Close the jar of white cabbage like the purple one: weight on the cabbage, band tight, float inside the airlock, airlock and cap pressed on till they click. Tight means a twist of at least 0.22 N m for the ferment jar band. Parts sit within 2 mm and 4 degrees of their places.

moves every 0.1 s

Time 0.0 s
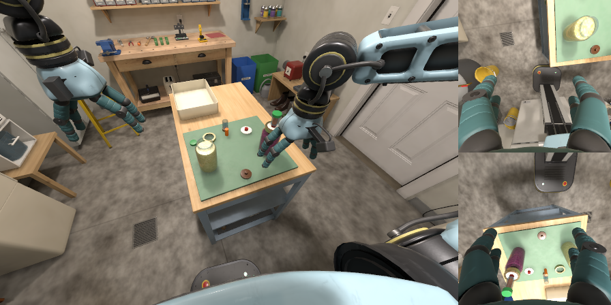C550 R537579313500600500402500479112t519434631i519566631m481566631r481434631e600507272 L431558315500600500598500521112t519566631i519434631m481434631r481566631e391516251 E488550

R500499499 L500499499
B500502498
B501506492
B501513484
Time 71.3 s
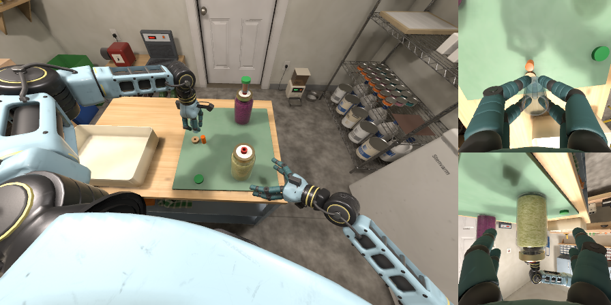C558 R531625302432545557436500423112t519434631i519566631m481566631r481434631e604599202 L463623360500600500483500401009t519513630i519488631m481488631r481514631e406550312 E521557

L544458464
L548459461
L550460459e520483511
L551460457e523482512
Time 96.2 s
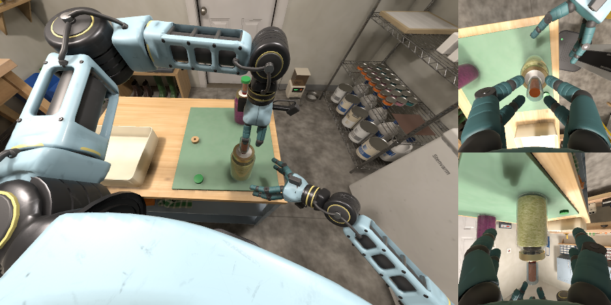C557 R531624302432545557436500423112t519434631i519566631m481566631r481434631e604598203 L516590320500600500482500402030t519523631i519477631m481476631r481523631e440534322 E521557

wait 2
L498492499
L497484498
L492477498
L485477496
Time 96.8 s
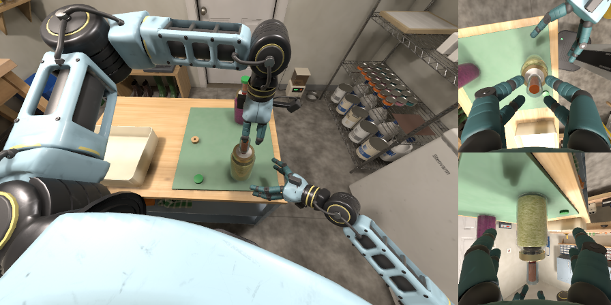C557 R531624302432545557436500423112t519434631i519566631m481566631r481434631e604598203 L516587320500600500482500402030t519523631i519477631m481476631r481523631e439533322 E521557

L473482495
L462491494
L451503492
L444513491e446510487
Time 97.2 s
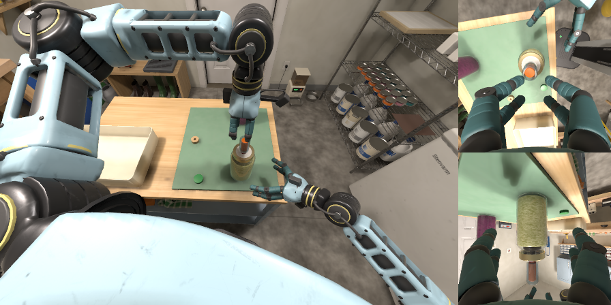C557 R531624302432545557436500423112t519434631i519566631m481566631r481434631e604598203 L506583319500600500482500402030t519523631i519477631m481476631r481523631e429532320 E521557

L438521490e439513481
L435524489e436517475
L436526489
L440527490
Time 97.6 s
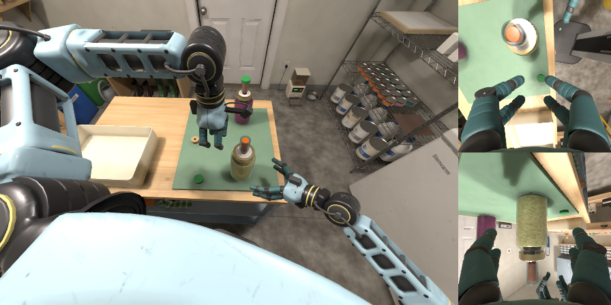C557 R531624302432545557436500423112t519434631i519566631m481566631r481434631e604598203 L487589316501600500482500402030t519523631i519477631m481476631r481523631e410537313 E521557

L447529491
L455532492
L464538493
L471544494
